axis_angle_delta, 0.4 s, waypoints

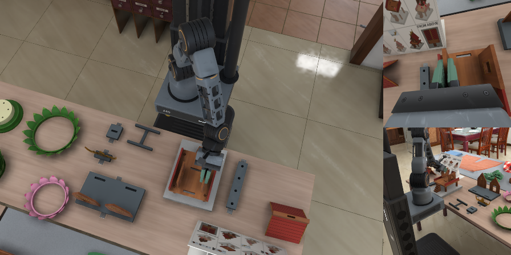R 454 209 883, 76 3 -64, 3 -100 0, 7. Base. Camera 824 280 2065, -42 -14 -90, -31 95 0

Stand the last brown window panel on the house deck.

position: 0.0 -0.1 -0.4; rotation: -0.83 -0.55 -0.08 0.5; gripper: 0.0
base: 0.0 0.0 0.0
